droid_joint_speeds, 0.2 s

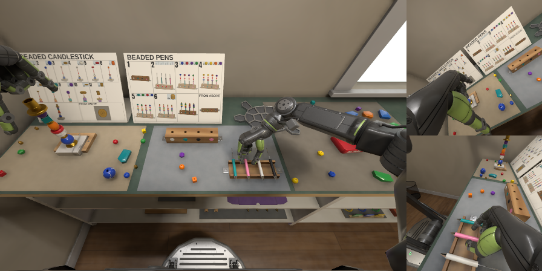R joints 75 44 -94 78 131 -73 -53, 411 -161 46, -50 4 -86, 9 100 0, 13, tips 15 27 124, 15 67 125, 6 44 75, -10 40 66, -22 39 60. L joints 15 107 24 128 103 -81 44, 339 319 367, 0 0 -100, -100 0 0, 72, tips 15 12 123, 16 -105 124, 6 -44 75, -10 -40 67, -21 -39 60. Torso joints 403. Base. Head 0 50. Camera 99 1 565, 64 0 -77, 0 -100 0

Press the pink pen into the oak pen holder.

[-0.05, -0.03, 0.00, -0.06, -0.01, 0.01, -0.05, 0.86, 0.000, 0.000, 0.000, 0.000, 0.000, 0.000, 0.000, 0.000, 0.000, 0.000, 0.000, 0.000, 0.000, 0.000, 0.000, 0.00, 0.00, 0.00, 0.00, 0.00, 0.00, 0.00, 0.25, 0.000, 0.000, 0.000, 0.000, 0.000, 0.000, 0.000, 0.000, 0.000, 0.000, 0.000, 0.000, 0.000, 0.000, 0.000, 0.000, 0.000, 0.000, 0.00, 0.00, 0.00]
